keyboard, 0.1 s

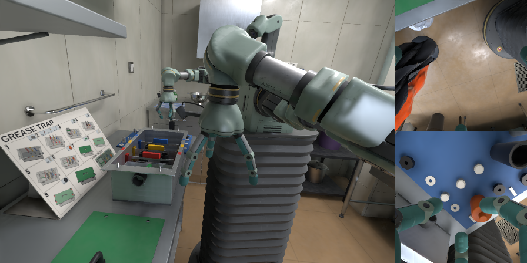R -160 307 1152, 0 100 0, 97 0 26, 51, tips 0 -33 146, 29 17 146, -29 17 146. L 54 215 389, 0 100 0, -12 0 99, 142, tips 0 82 147, 71 -41 147, -71 -41 147. Base. Camera 492, 2 32 95, 100 -7 0

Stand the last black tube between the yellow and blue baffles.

R> d3 f7 w21 e2
